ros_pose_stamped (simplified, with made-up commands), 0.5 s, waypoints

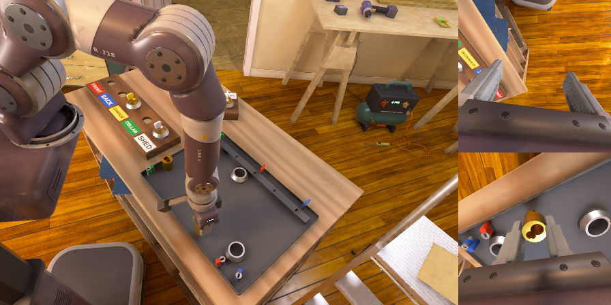R -23 -481 870, 0 0 -100, 94 34 0, 34. L 344 58 1101, 0 0 -100, 0 100 0, 94. Base. Camera -358 -466 1555, 64 -13 -76, -11 -99 7
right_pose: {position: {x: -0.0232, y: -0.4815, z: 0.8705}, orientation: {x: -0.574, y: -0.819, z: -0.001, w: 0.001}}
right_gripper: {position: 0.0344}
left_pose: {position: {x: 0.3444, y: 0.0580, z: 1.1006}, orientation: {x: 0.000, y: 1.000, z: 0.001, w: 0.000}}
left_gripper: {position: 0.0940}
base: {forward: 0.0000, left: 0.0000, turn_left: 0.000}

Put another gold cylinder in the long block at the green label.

right_pose: {position: {x: 0.0494, y: -0.4524, z: 0.9526}, orientation: {x: -0.493, y: -0.870, z: 0.001, w: 0.002}}
right_gripper: {position: 0.0225}
left_pose: {position: {x: 0.3446, y: 0.0587, z: 1.1005}, orientation: {x: 0.000, y: 1.000, z: 0.000, w: 0.000}}
